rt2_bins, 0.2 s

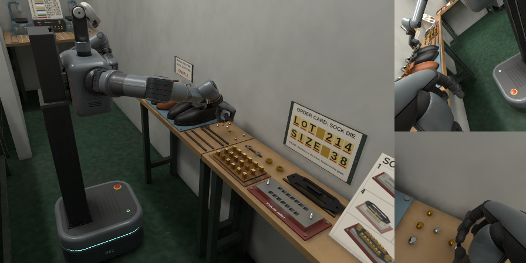R 629 -320 814, 0 0 -100, 97 -23 0, 0, tips 17 33 108, 25 54 109, 6 44 66, -13 41 58. L 249 441 876, 2 0 -100, -21 98 0, 45, tips 17 -4 124, 27 -88 125, 6 -44 75, -13 -40 66. Base. Camera -139 -1425 1485, 42 77 -48, 88 -47 3

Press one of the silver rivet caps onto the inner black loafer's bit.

0 132 161 145 128 128 128 255 128 128 128 128 128 128 128 128 128 128 128 128 128 128 128 128 128 128 136 128 128 128 128 128 128 128 128 128 128 128 128 128 128 128
